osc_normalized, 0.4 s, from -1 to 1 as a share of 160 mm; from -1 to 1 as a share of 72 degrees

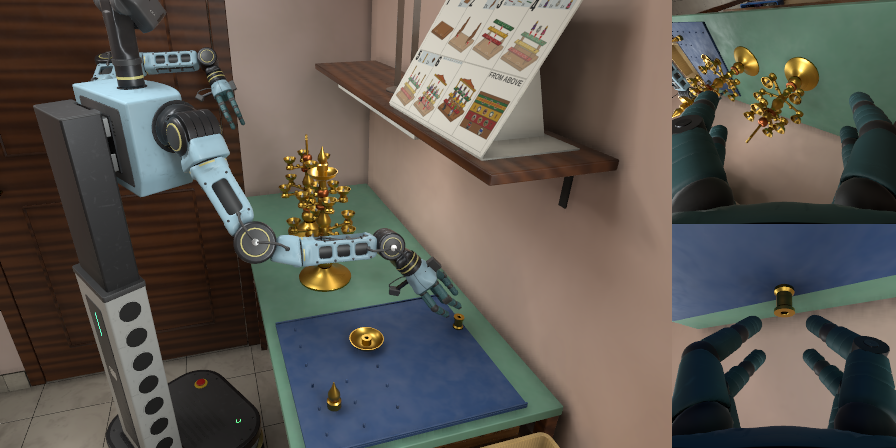R 437 -698 85, 45 -54 -71, 77 64 0, 38, tips 18 -27 131, 19 27 131, -19 27 131, -19 -27 131. L 460 199 376, -2 -59 -81, 56 66 -50, 112, tips 19 66 131, 19 -66 131, -19 -66 131, -19 66 131. Base. Camera -424 -1176 782, 63 63 -45, 71 -71 -1

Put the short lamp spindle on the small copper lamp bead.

[0.028, -0.033, -0.041, -0.006, -0.002, 0.000, 0.31, 0.000, 0.000, 0.000, 0.000, 0.000, 0.000, 0.000, 0.000, 0.000, 0.000, 0.000, 0.000, 0.000, 0.000, 0.000, 0.000, 0.000, 0.000, -1.00, 0.000, 0.000, 0.000, 0.000, 0.000, 0.000, 0.000, 0.000, 0.000, 0.000, 0.000, 0.000, 0.000, 0.000, 0.000]
